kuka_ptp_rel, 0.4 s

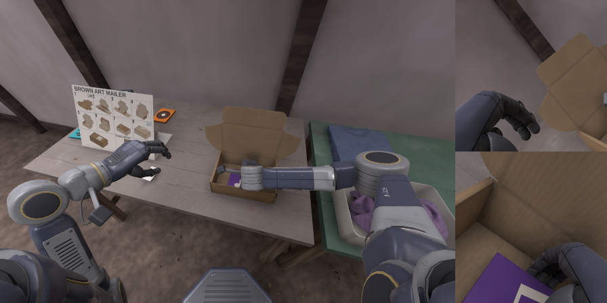R joints 27 72 -112 97 26 -74 103, 505 -73 17, 8 4 -100, 98 -20 7, 95, tips 17 -25 117, 22 85 126, 4 85 126, -12 84 121, -28 111 97. L joints 73 19 -40 135 70 -86 -24, 401 191 254, 47 -33 -82, -67 47 -57, 34, tips 14 -22 124, 23 -71 126, 7 -71 126, -10 -40 66, -22 -39 60. Torso joints 565. Base. Head 0 48. Camera 112 0 624, 67 0 -75, 0 -100 0

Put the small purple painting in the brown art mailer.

R: PTP_REL {A1 0.08, A2 -0.12, A3 -0.07, A4 0.51, A5 -0.21, A6 -0.43, A7 0.24}
R: GRIP(96.0)
R: SET_thumb({thumb_x 2.1, thumb_y -7.2, thumb_z -2.5})
R: SET_index({index_x 0.7, index_y 11.3, index_z 0.4})
R: SET_middle({middle_x -0.7, middle_y 8.1, middle_z 0.7})
R: SET_ring({ring_x -0.2, ring_y 6.8, ring_z 0.5})
R: SET_little({little_x -0.1, little_y 1.4, little_z -1.8})
L: GRIP(33.2)
